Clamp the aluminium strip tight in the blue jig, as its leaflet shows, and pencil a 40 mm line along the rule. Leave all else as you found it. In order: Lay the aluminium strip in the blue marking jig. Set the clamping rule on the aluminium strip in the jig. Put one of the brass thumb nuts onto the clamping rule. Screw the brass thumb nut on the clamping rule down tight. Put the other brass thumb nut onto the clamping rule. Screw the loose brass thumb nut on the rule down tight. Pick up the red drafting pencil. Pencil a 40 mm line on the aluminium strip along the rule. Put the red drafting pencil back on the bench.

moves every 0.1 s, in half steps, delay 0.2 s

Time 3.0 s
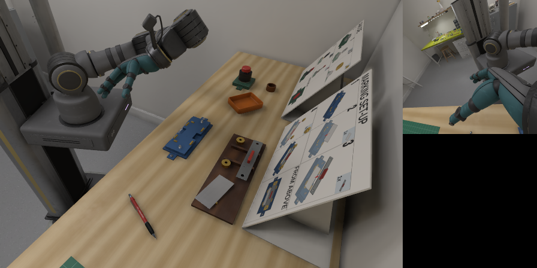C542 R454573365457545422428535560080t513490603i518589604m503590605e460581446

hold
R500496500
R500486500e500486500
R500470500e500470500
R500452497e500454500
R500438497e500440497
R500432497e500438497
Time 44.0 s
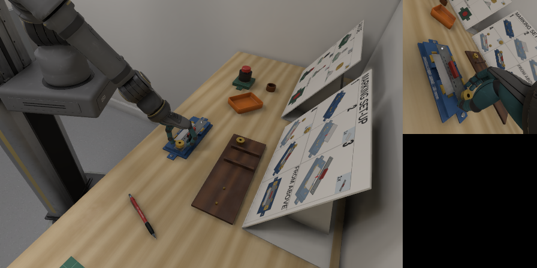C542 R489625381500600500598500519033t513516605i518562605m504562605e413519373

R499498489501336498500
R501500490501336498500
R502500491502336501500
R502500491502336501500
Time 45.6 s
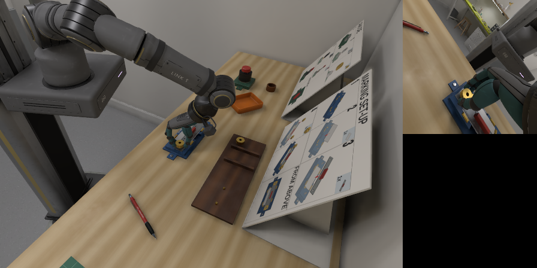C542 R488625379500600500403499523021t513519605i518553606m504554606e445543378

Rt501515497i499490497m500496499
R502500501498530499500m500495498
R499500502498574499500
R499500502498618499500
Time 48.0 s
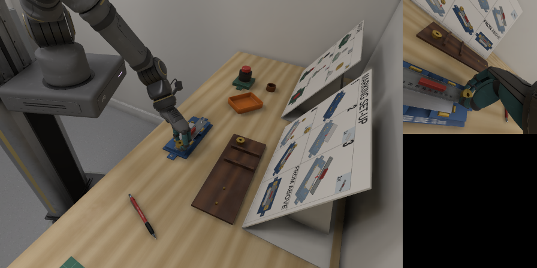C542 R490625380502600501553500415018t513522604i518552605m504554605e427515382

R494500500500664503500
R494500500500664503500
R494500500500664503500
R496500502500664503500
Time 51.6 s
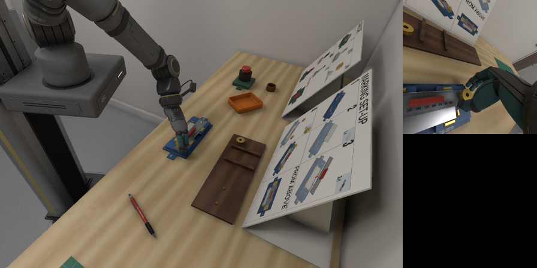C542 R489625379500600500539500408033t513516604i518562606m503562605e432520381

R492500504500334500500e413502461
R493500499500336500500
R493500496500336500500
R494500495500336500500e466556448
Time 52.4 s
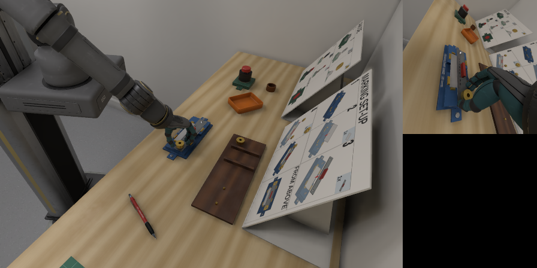C542 R488625381500600499580500560033t513516604i518562606m503562605e413524369

R501500490502336501500
R502500491500336503500
R505500494500336503500
R505500497499336502500
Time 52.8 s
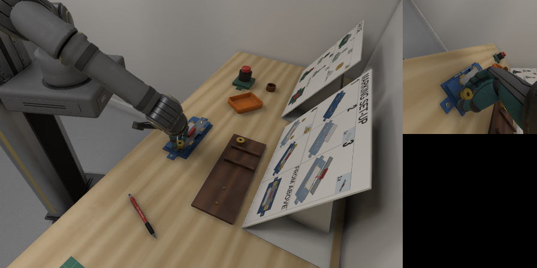C542 R487625380501600499508500600033t513516604i518562606m503562605e424535367

R505500497500336503500t500501500i500498500m500499500
R506498500499336502500t500505500i500494500m500495500
R506498500499338502500
R507498501499370502500i500494500m500495500
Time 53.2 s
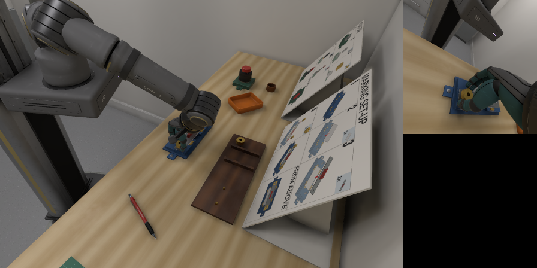C542 R487626379501600500439501579032t513517604i518561606m503561605e436542371

R507498501499416502500t500504500i500494500m500495500
R504500501500458503500t500499500i500494500m500495500
Ri500494500m500495500
Rt500504499i500496499m500499499
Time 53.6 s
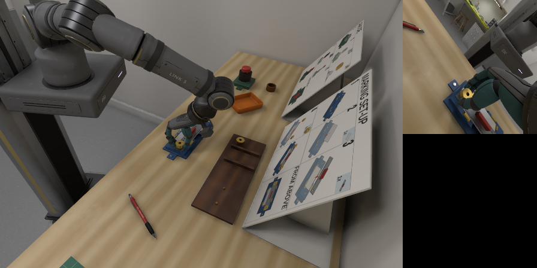C542 R488625379500600500404500526021t513521605i518555606m503556606e445542378

Rt500510498i500494497m500498498
R504500501498502499500t501515496i500491496m500496497
R503500500498534499500
R502500501498580499500i499490497
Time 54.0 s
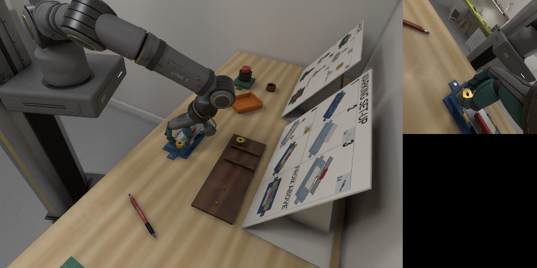C542 R488625379500600500402500522019t513522604i518553606m503554605e446542379

R500500500501622498500t500512497m501495499
R499498502501648498500e436498446
R499498502501660498500
R500498500503664500500
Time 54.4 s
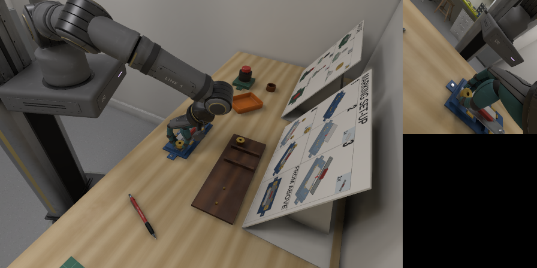C542 R488626379501600499423501564018t513523604i518553605m504555605e441543375

R502498501503666500500
R502498501503666500500
R502498501503666500500
R502498501503668500500
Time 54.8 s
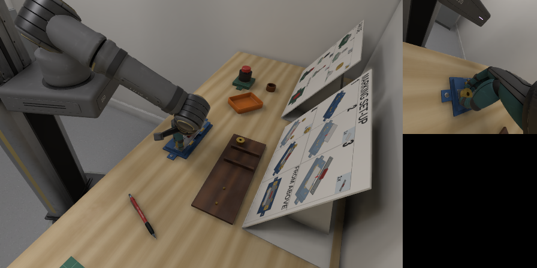C542 R488625380501600499485501599018t512522604i518553605m504555605e431539369

R501500498503668500500
R501500498501668498500
R501500498500666500500
R501500498500664500500
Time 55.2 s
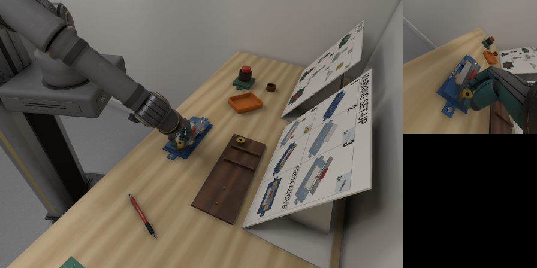C542 R488625380500600500564500576018t513522604i518553605m504554605e416529367

R500500497500664500500t502514496
R500500497500664500500e547454553
R498500496500664500500
R498500496497664500500e579488546
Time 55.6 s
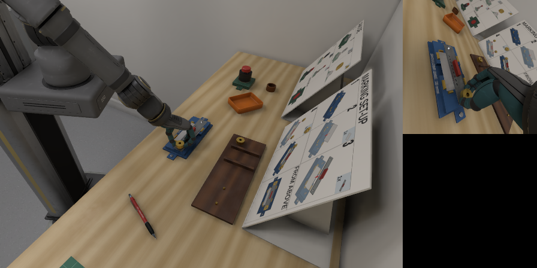C542 R489626380500600501600500503018t512522604i518552605m504554605e413519373

R497500497499664502500
R497500497497664503500e592528527
R498500499497664503500
R497500500499664504500e588560511
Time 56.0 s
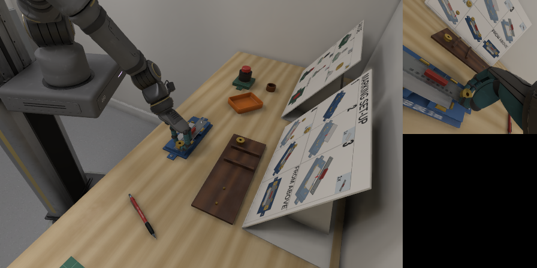C542 R489626380501600501568500427018t513522604i518552605m504554605e423515380

R497500500500664503500
R499500502500664503500
R499500502500664503500
R497500503500664503500e552578500
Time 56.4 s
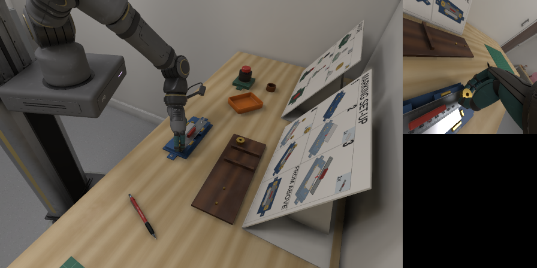C542 R489626379501600500491500400018t513521604i518552605m504553605e436522382

R497500503502664501500
R497500503502664501500
R499500502502664501500
R499500502502664501500
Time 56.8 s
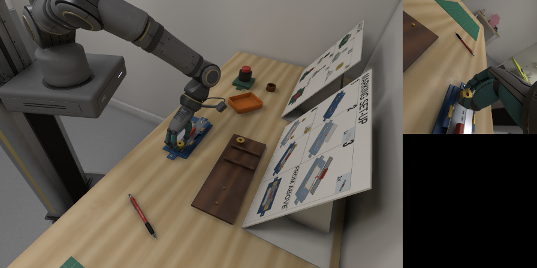C542 R489626379501600500419501441018t513522604i518552605m504554605e444533382

R499500502502664501500
R499500502500662500500t502512497i500492497
R500500500500632500500t501505499i500496499m500498499e462520458
R502500501500592500500t500499500i500501500m500501500
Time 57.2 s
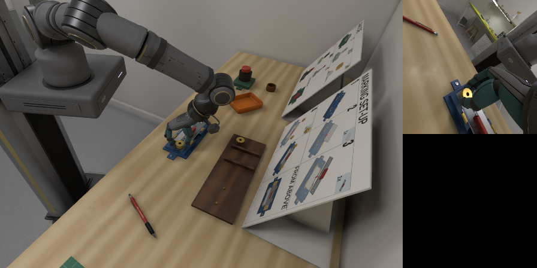C542 R488626379501600500405501531018t513522604i518553605m504554605e445543378

Rm500501500
Rt500498500i499502500m500502500
R501500498t500498500i500502500m500502500
Rt500496500i500503500m500504500
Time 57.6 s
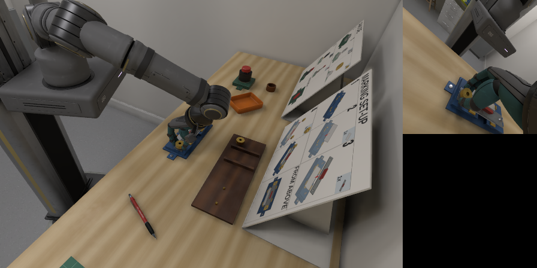C542 R488626379500600500423500564022t513521604i518555606m504556606e441544374

Rt500496500i500508500m500506500
Rt500497500
Ri500504499
R500498500500498500500i500501500m500501500
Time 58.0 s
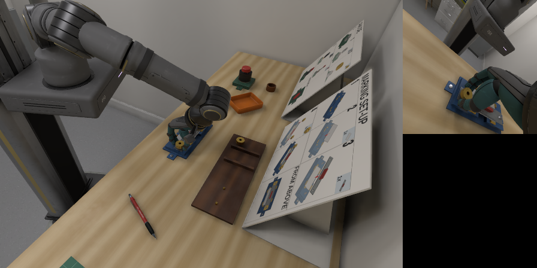C542 R488626379500600500425501566030t513517604i518560606m504561606e441544374

R500498500500462500500
R502498501500416500500
R502500501500374500500
R503500503499350502500
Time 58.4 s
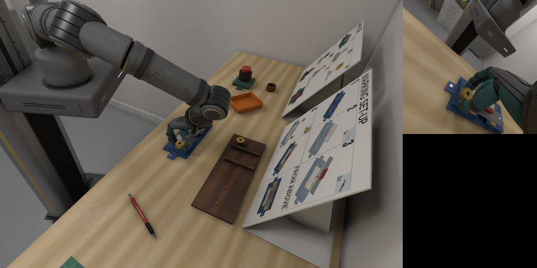C542 R488626379501600500420501560033t513516604i518563606m504563606e441544374

R503498500499340502500e518466531
R504498501499336502500
R504498501499334502500
R503498503499334502500
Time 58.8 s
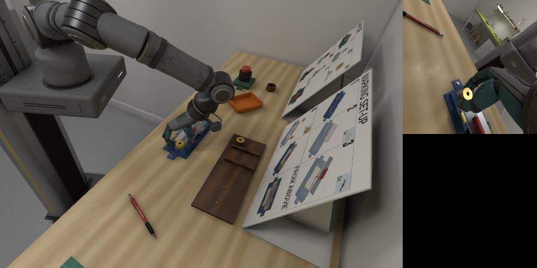C542 R488626379501600500402501481033t513516604i518563606m504563606e446540380

R500498503499334502500
R500498503499336502500e452428499
R497498503499336502500
R499498504500336500500
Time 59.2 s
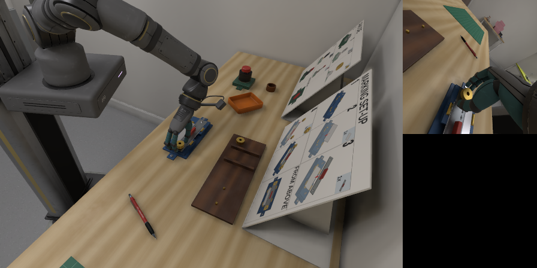C542 R489626379501600500441500419033t513516604i518563606m504563606e444533382

R498498506500334500500e420432490
R498500506500334500500
R496500505500334500500e408450482
R496500505500334500500
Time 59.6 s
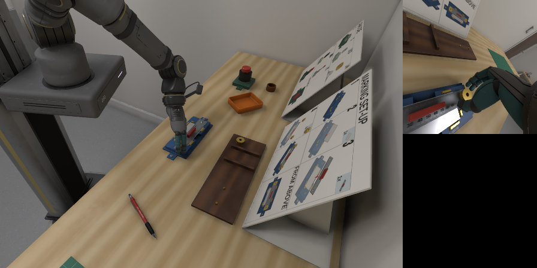C542 R489626379501600500521500402033t513516604i518563606m504563606e435522381

R493500505500334500500e408482470
R492500504500336500500e413502461
R492500501500336500500e425524453
R493500496500336500500e445542451
